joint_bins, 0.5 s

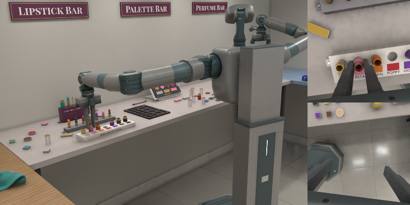R joints 161 80 -131 120 -65 110 -139, 381 -475 308, 0 0 -100, 0 -100 0, 128. L joints 98 104 -100 89 -92 87 0, 314 780 59, 0 0 -100, 26 -97 0, 23. Torso joints 686. Base. Camera -1314 1193 622, 87 -42 -26, -45 -89 -3

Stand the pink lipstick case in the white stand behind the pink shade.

128 128 128 128 128 128 128 255 125 127 125 127 129 122 128 0 128 128 128 128
